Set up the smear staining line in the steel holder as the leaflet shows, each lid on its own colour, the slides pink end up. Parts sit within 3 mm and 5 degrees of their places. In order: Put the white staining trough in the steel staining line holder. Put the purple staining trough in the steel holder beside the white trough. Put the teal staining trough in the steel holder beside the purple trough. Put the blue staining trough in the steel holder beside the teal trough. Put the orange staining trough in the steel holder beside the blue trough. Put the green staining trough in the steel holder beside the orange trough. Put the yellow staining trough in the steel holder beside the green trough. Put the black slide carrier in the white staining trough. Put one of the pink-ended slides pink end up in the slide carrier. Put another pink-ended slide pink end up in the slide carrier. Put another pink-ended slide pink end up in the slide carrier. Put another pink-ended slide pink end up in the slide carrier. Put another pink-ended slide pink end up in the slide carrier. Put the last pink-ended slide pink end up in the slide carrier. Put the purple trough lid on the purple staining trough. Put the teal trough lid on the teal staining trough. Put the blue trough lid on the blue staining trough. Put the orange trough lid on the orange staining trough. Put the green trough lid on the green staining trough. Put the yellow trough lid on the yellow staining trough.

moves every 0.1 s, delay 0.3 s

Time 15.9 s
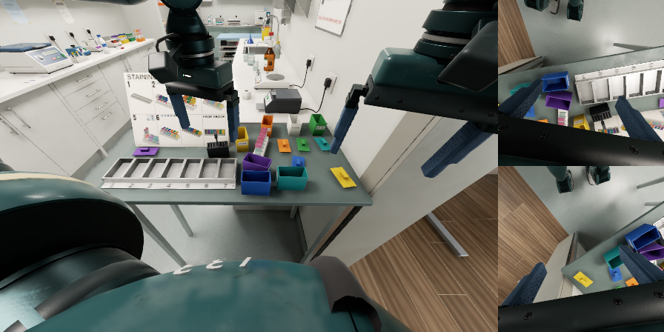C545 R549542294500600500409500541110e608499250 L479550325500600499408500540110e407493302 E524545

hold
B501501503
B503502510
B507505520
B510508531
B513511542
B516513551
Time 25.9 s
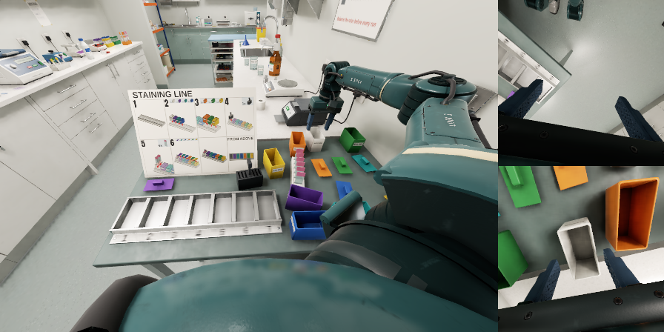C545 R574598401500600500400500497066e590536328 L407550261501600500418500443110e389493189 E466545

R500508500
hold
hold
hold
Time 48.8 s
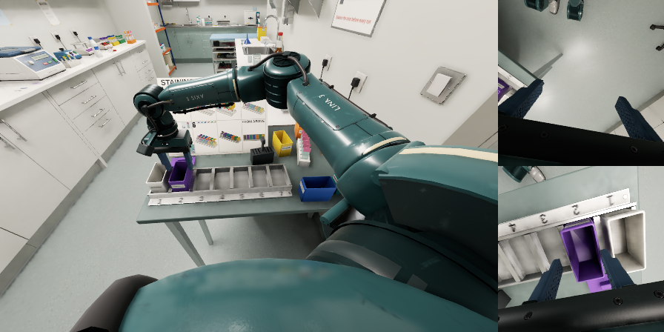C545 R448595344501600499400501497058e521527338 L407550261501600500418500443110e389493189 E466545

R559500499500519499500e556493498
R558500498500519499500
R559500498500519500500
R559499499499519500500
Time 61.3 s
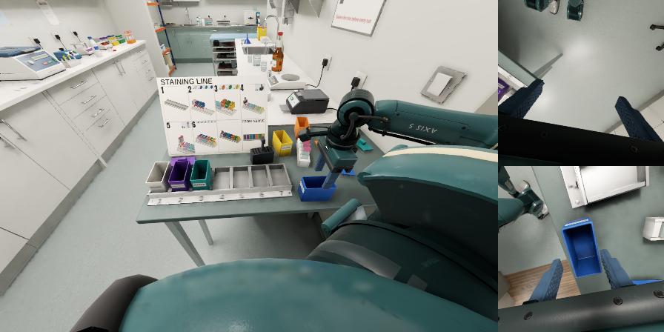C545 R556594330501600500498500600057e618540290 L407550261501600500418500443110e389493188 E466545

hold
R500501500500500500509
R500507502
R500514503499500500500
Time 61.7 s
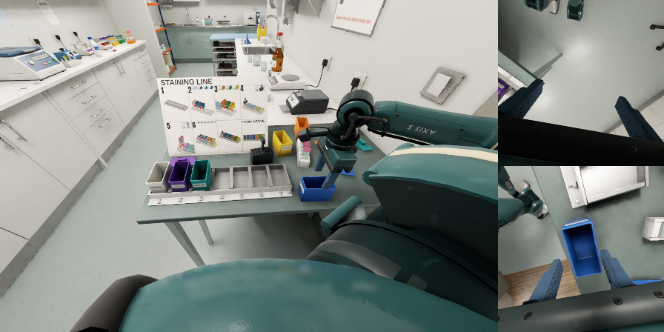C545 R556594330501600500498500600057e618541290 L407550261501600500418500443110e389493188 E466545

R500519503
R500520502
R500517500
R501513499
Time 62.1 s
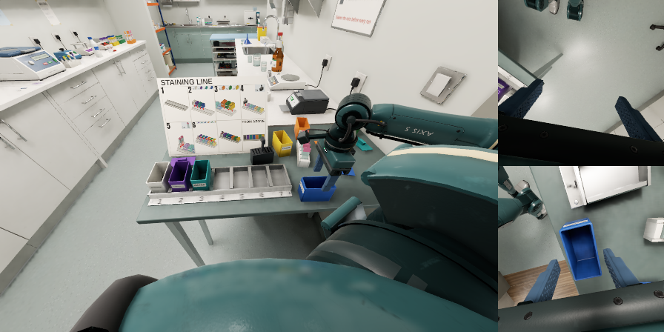C545 R556597331501600500498500600066e618541290 L407550261501600500418500443110e389493189 E466545

R500507500
R500503500
hold
hold
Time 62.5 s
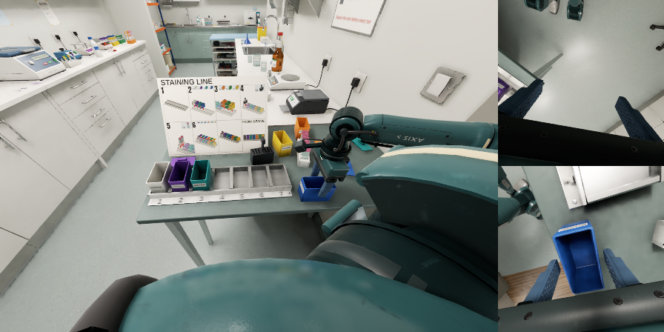C545 R556604331501600500498500600066e618540291 L407550261501600500418500443110e389493188 E466545

R500500500500500500478
hold
hold
hold
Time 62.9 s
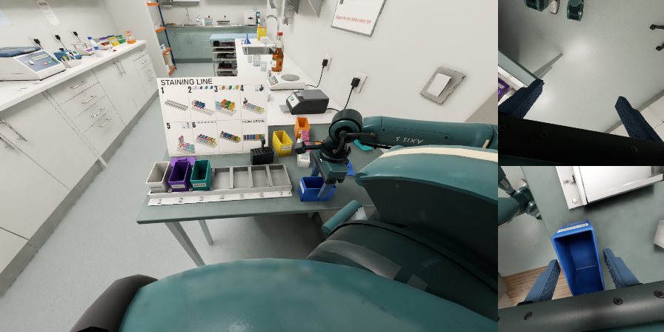C545 R556605331501600500498500600066e618540291 L407550261501600500418500443110e389493188 E466545

hold
hold
R500497500500500500494
R499486500500499500500
R495474501500497500500
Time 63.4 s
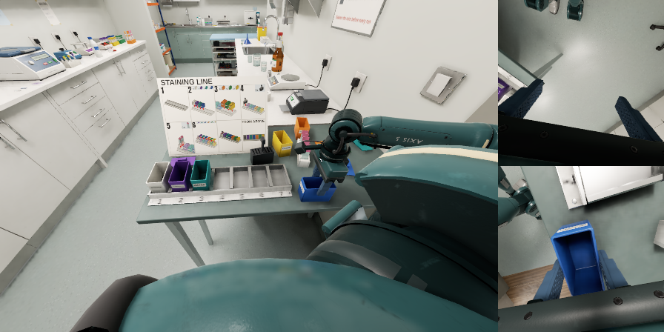C545 R556605331501600500498500600049e618540291 L407550261501600500418500443110e389493188 E466545

R485471503500491500500
R475474505500485500500
R469483506500482500500
R468492506500482500500
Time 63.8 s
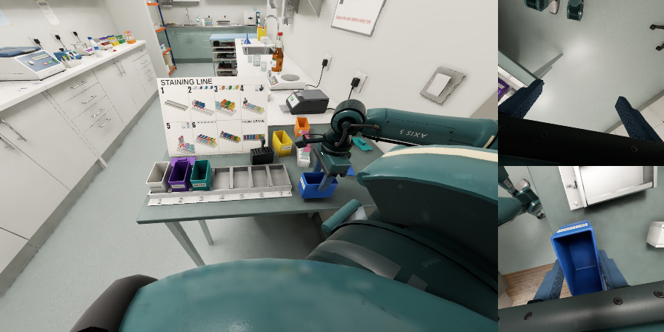C545 R555598331501600500495500600049e618540292 L407550261501600500418500443110e389493189 E466545

R469497505500482500500
R469498505500481501500
R468498505500481501500
R468499506500481500500
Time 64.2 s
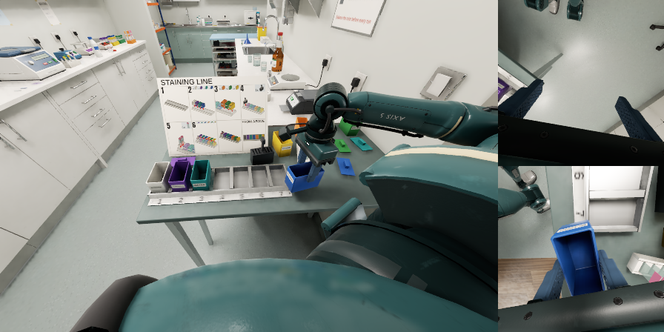C545 R542592334501600500470500595049e612539304 L407550261501600500418500443110e389493188 E466545

R468499506500481500500
R469499506500482501500
R469498505500482501500e474495523 Le500500499
R468498505501481500500e472495523
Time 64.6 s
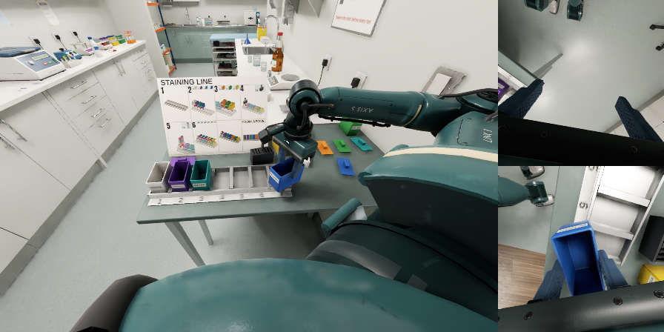C545 R529592337501600500444501583049e602539317 L407550261501600500418500443110e389493188 E466545

R468498506501481500500e471495521
R469499506500481500500
R469499506500482501500
R469499506500482501500
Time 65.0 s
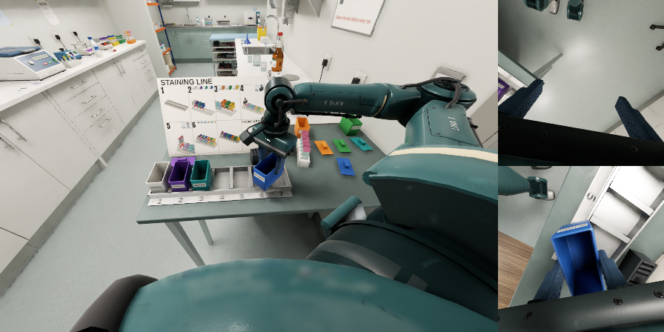C545 R516591339501600500424500565049e591537328 L407550261501600500418500443110e389493188 E466545

R468499506501481501500
R468498506501481500500
R468498505500481500500
R469499505500481500500
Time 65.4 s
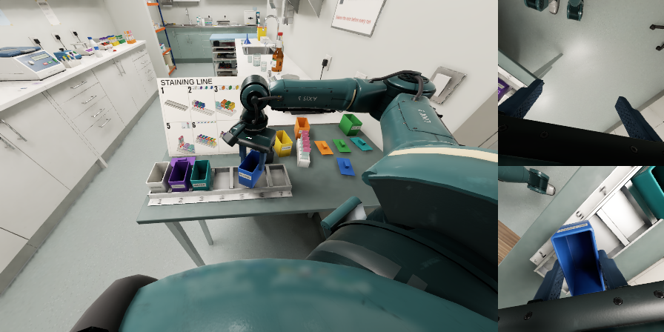C545 R503591342500600499410500543049e578536335 L407550261501600500418500443110e389493188 E466545

R470500506501482501500
R471501506501483501500
R475503505500485500500e474499505
R479505503500488500500e479498503 Le500501500
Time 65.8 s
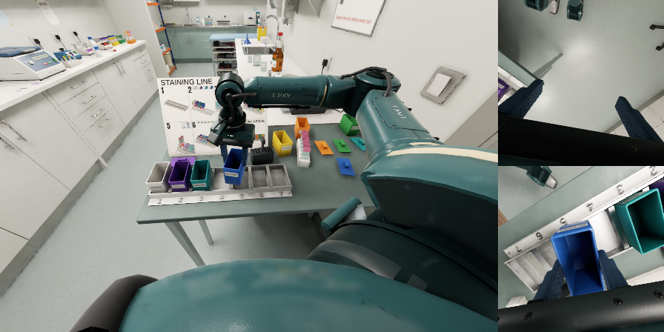C545 R490590344500600499401500516049e565536340 L407550261501600500418500443110e389493188 E466545

R486508502500492501500
R492511501500495501500
R496507501
hold
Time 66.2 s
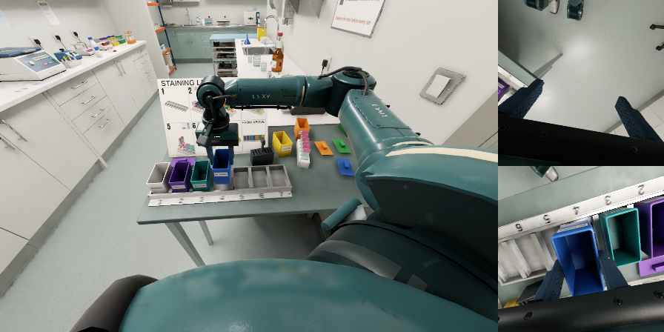C545 R480592346500600500400500496049e555536342 L407550261501600500418500443110e389492189 E466545

hold
hold
R501506500500500499500
R500512500500500498500
R500516500
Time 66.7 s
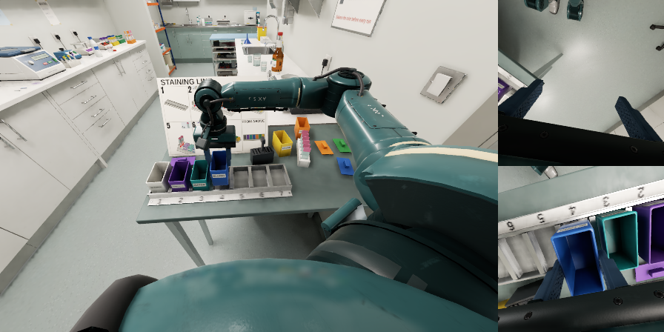C545 R478595346499600499400499493049e553537342 L407550261501600500418500443110e389493188 E466545

R500516501
R500515500
R500513500
R500508500
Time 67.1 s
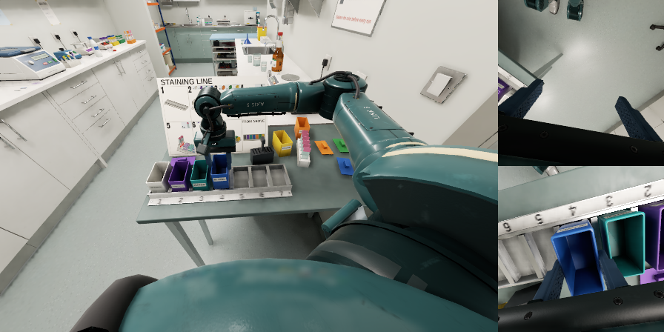C545 R478599346501600499400501493049e552539343 L407550261501600500418500443110e389493188 E466545

hold
hold
hold
R500500500500500500510
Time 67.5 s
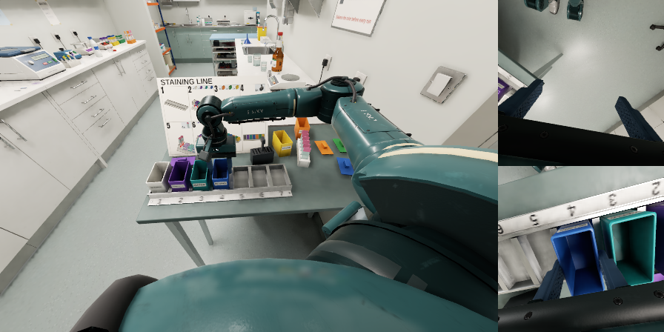C545 R478604347501600500400501493049e552541343 L407550261501600500418500443110e389493188 E466545

R500500500500500500509
hold
hold
R500493500
R500479500
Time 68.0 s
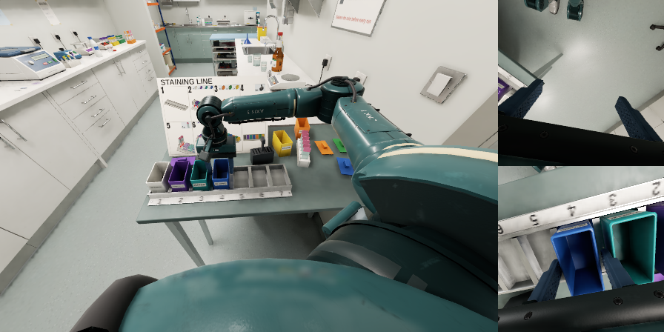C545 R478604347501600500400501493058e552541343 L407550261501600500418500443110e389493188 E466545

R509471503
R526473508500502500500
R542481513500503500500
R549490515500503500500
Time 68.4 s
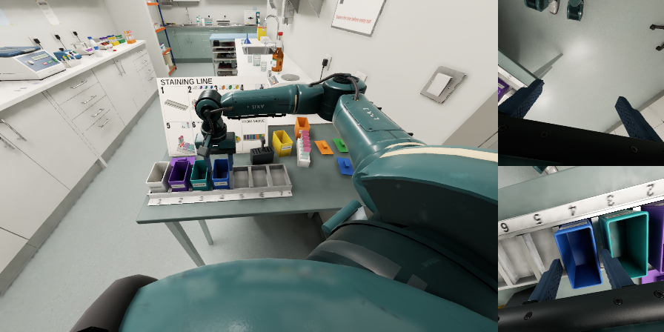C545 R478598347501600500400501493058e552539343 L407550261501600500418500443110e389493188 E466545

R550497516500502500500
R550499517500503499500
R550499519500503499500e541498482
R549498522500503500500
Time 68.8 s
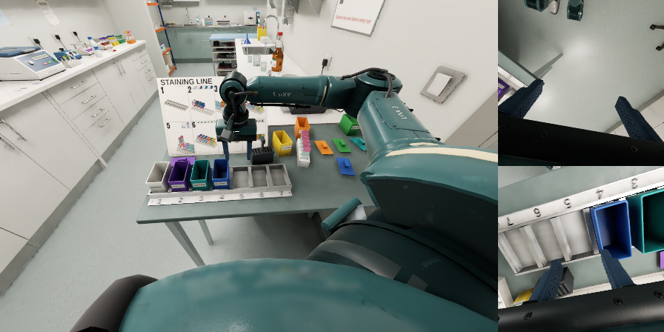C545 R496592352501600500400501497058e566537340 L407550261501600500418500443110e389493188 E466545

R548498524500503500500
R548499526501503500500
R546499528501503500500
R546498530500503500500
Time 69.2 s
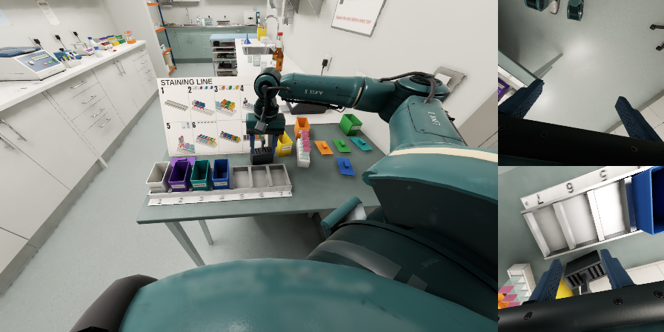C545 R516591360501600500400501501058e583537333 L407550261501600500418500443110e389493188 E466545

R544498531500503499500
R543498532501503499500
R541499532501503500500
R539499532
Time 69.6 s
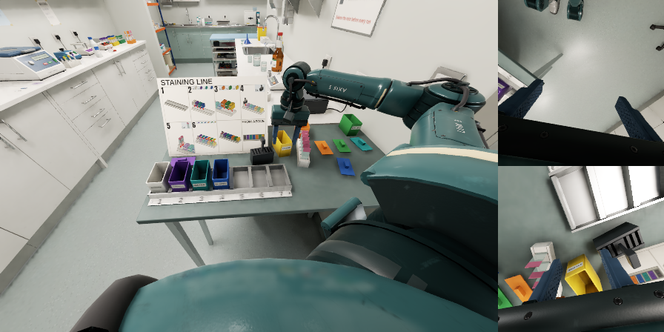C545 R536591371500600500400500505058e593538326 L407550261501600500418500443110e389493188 E466545

R535499530500502500500
R529498525500502499500
R522499520501502499500
R517499515
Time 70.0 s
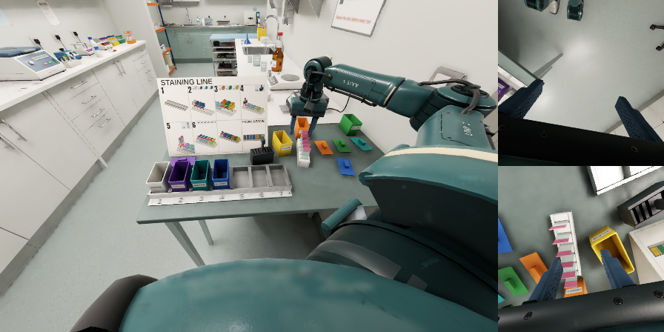C545 R553590384500600500400500509058e596538323 L407550261501600500418500443110e389493188 E466545

R511500510
R505500505500501500500
hold
hold
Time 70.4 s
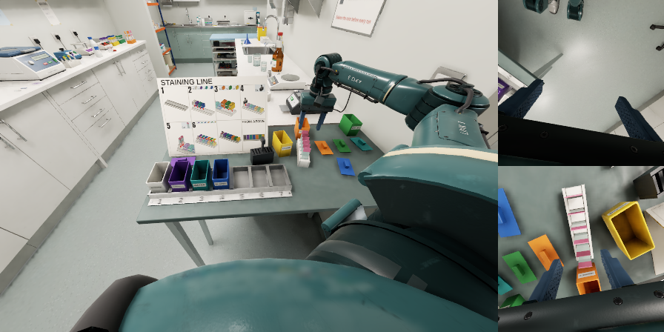C545 R562590392500600500401500511058e594538325 L407550261501600500418500443110e389493188 E466545

hold
B502498500
B507492500
B515484501
B522476501
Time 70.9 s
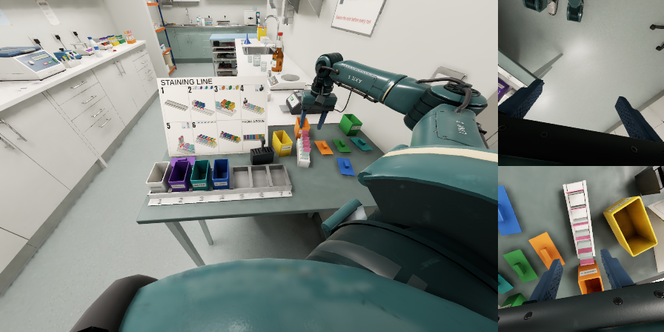C545 R562590392500600500401500512058e594538325 L407550261501600500418500443110e389493188 E466545

B528471501
R500501501 B530468501
B530468501
B526471501
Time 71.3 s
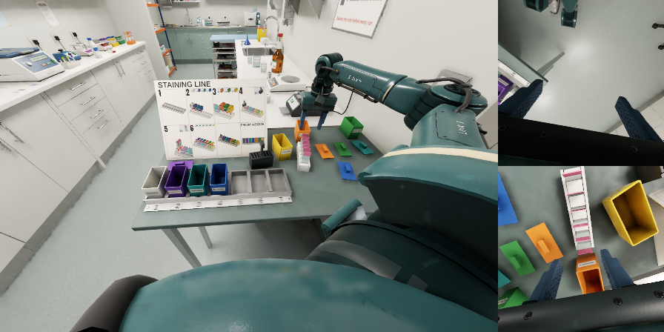C545 R562589393500600500401500512058e594538326 L407550261501600500418501443110e389493189 E466545

B521477501
B514485501
B507493500
hold
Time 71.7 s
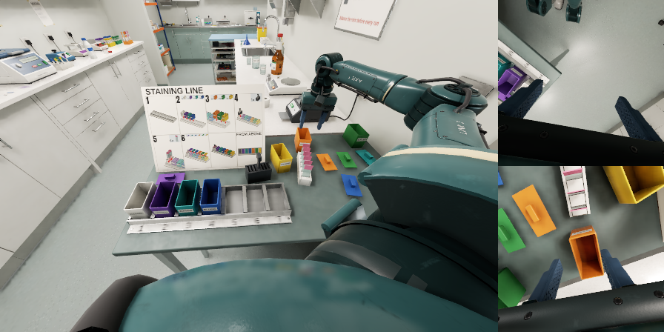C545 R562590392500600500401500512058e594538325 L407550261501600500418500443110e389493188 E466545

hold
hold
hold
hold
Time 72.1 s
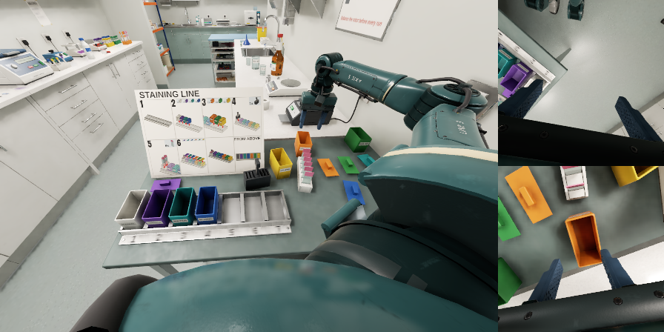C545 R562590392500600500401500512058e594538325 L407550261501600500418500443110e389493188 E466545

hold
hold
R496505498500500500508
R492510497
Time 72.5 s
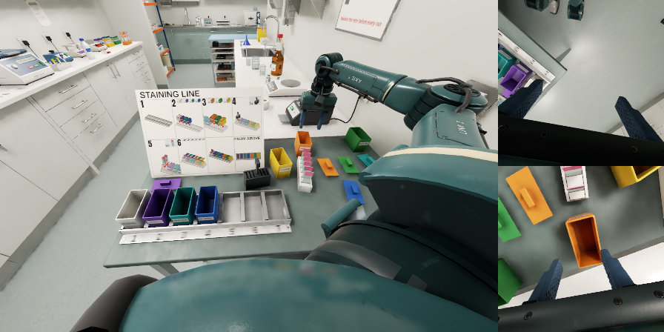C545 R562590392500600500401500512058e594538325 L407550261501600500418500443110e389493188 E466545

R493511498500499500500
R496510499
hold
hold
R500500500
